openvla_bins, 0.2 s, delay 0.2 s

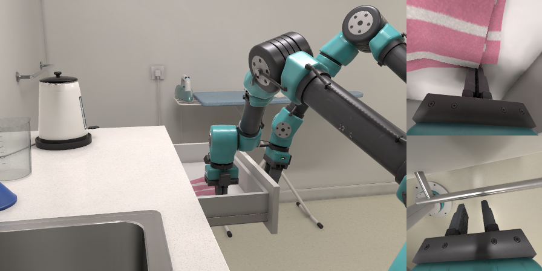R 233 145 1395, -21 96 21, -20 -25 95, 30. L 55 192 1262, -1 97 26, 98 -4 21, 3. Camera 1289, 0 -97 -26

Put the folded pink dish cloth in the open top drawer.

128 128 128 128 128 128 80 128 123 127 127 126 127 31
